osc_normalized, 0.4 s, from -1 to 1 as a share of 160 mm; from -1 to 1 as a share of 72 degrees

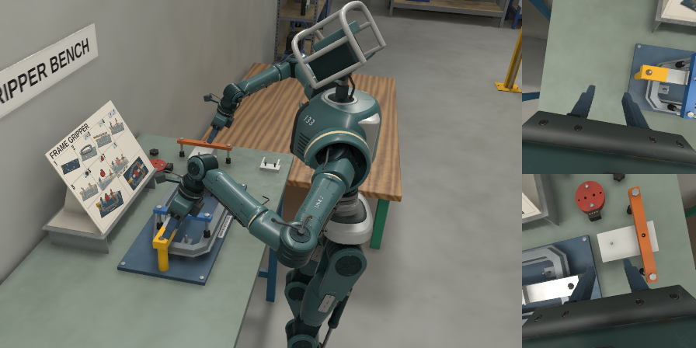R 451 -370 169, 39 -7 -92, -18 -98 0, 51. L 482 344 257, 40 3 -92, -22 -97 -13, 49. Base. Camera 259 1423 1086, 0 -86 -51, -100 -2 5

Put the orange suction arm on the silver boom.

[-0.028, -0.472, -0.132, 0.000, 0.007, 0.001, 0.08, 0.000, 0.000, 0.000, 0.000, 0.000, 0.000, 0.11, 0.000, 0.000, 0.000]
